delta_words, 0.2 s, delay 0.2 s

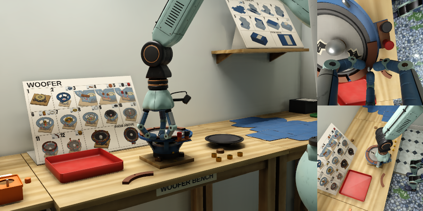R -4 230 940, 0 100 0, -24 0 -97, 17, tips 0 -19 132, 12 9 132, -14 9 131. Base. Camera 321, 0 14 99, 100 3 0

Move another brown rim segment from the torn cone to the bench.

R up 16 close 16t500504498i497496497m501498499 B500500500
